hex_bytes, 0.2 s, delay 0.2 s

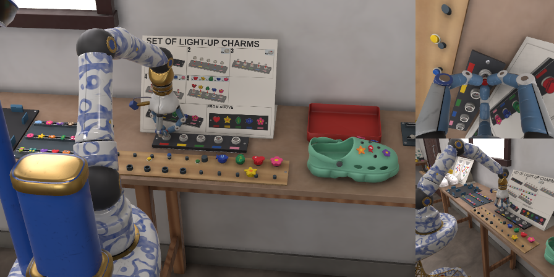R -181 1208 1744, -1 100 -1, 29 1 96, 10, tips 0 -13 132, 12 7 133, -11 6 133. Base. Camera 1236, -3 58 82, 100 4 0

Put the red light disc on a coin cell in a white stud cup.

7F67FC81F800800800FFF800800800800800800800800800800800800
